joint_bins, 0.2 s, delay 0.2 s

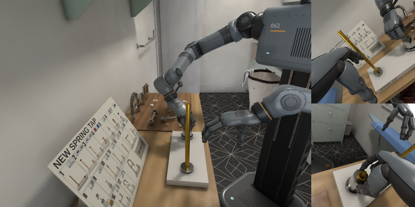R joints 33 58 -45 96 101 -70 -57, 487 -198 103, -19 0 -98, 3 100 0, 22, tips 14 20 123, 26 73 125, 6 44 71, -13 40 63. L joints 20 44 -42 119 34 -48 15, 541 46 185, 19 -18 -97, -68 69 -26, 96, tips 17 13 122, 29 -106 123, 6 -107 125, -18 -107 121. Torso joints 777. Base. Camera 983 374 570, -46 -78 -42, -85 53 -6

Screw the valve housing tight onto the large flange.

105 145 127 159 79 176 215 17 128 128 128 128 128 128 128 128 127 128 128 127 128 128 128 128 128 128 128 255 128 128 128 128 128 128 128 128 128 128 128 128 128 128 128 128
